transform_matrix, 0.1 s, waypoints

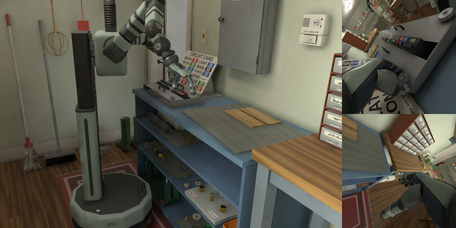R 343 -537 248, 0 0 -100, 77 -64 0, 81, tips 13 -10 103, 18 89 104, 3 90 105, -11 90 102. L 466 440 65, 0 -1 -100, -8 100 -1, 32, tips 13 -17 104, 18 -62 105, 6 -60 105, -9 -35 48. Base. Camera 75 -1700 566, 17 93 -33, 98 -18 1
right matrix: 0.637 0.771 -0.003 0.343 0.771 -0.637 -0.002 -0.537 -0.004 -0.001 -1.000 0.248; gripper: 0.081; thumb: 0.013 -0.010 0.103; index: 0.018 0.089 0.104; middle: 0.003 0.090 0.105; ring: -0.011 0.090 0.102
left matrix: -0.997 -0.079 0.004 0.466 -0.079 0.997 -0.014 0.440 -0.002 -0.014 -1.000 0.065; gripper: 0.032; thumb: 0.013 -0.017 0.104; index: 0.018 -0.062 0.105; middle: 0.006 -0.060 0.105; ring: -0.009 -0.035 0.048
base: 0.000 0.000 0.000

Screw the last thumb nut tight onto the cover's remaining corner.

right matrix: 0.631 0.776 -0.004 0.343 0.776 -0.631 -0.002 -0.538 -0.004 -0.002 -1.000 0.248
left matrix: -0.997 -0.079 0.003 0.466 -0.079 0.997 -0.014 0.440 -0.002 -0.014 -1.000 0.064; gripper: 0.044; thumb: 0.013 -0.011 0.104; index: 0.019 -0.068 0.105; middle: 0.006 -0.068 0.105; ring: -0.008 -0.034 0.054
